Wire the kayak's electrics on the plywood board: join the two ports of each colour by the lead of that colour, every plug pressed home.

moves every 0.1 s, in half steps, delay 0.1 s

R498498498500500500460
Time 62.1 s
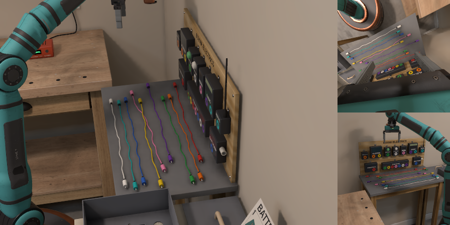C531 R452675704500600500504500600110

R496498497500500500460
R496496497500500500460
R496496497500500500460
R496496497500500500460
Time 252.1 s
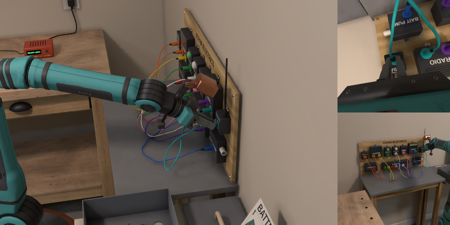C531 R529721595581557514482500598014

hold
hold
R504500503500500500500
R496498501500500502500
hold
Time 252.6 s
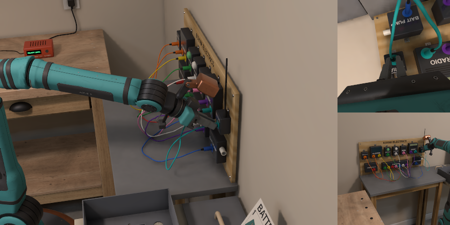C531 R530721595581557514482500598014

hold
R496498501
hold
hold
R496498501500500502510
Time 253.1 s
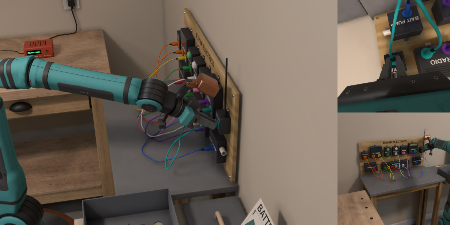C531 R530721595581557514483500598014

R496498501500500502508
hold
hold
R494492499
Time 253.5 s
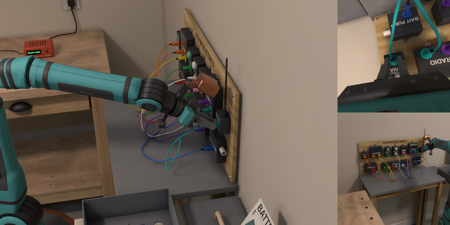C531 R530721595580558514483500598022

R486484498
R468462495
R445432491
R413402486500500502500
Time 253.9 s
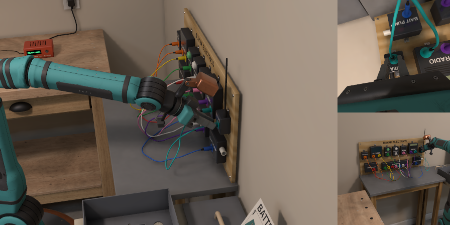C531 R529720595580558514483500598022

R382378481499500506500
R356368475498500510519
R342370473498500514500
R334386471497500516500
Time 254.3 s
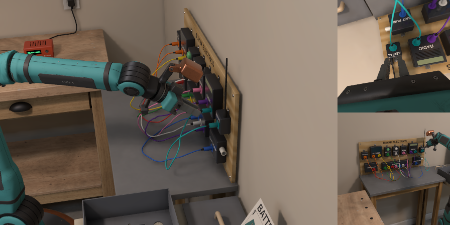C531 R514704592579559514483500598028

R332406471497500516500
R336432474497500516500
R348456476497500516500
R370478479498500514500
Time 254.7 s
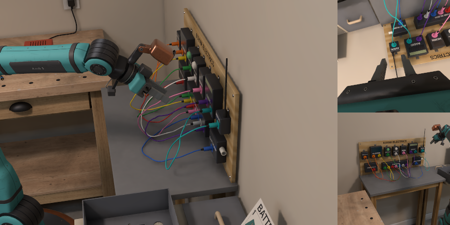C531 R490689588575565514482500598041

R399492484498500512500
R431498489
hold
R480500497
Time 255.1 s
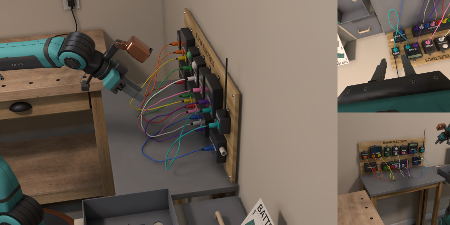C531 R473686585571570513482500598041

hold
hold
hold
hold
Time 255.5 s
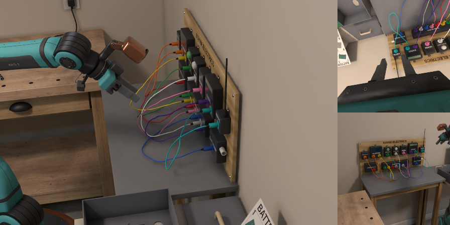C531 R471687584570570513482499598041

hold
hold
hold
hold
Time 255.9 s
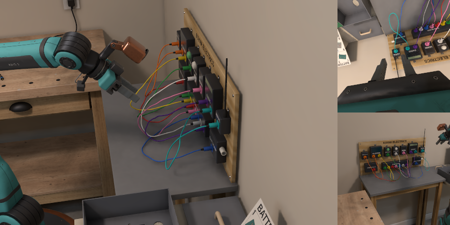C531 R471687585570570513482499598041

hold
hold
hold
hold
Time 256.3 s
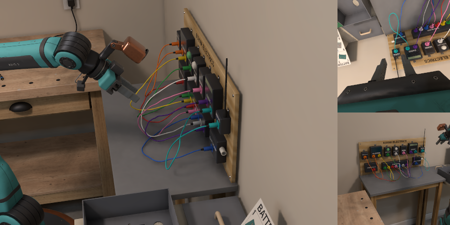C531 R471687585570570513482499598041

done
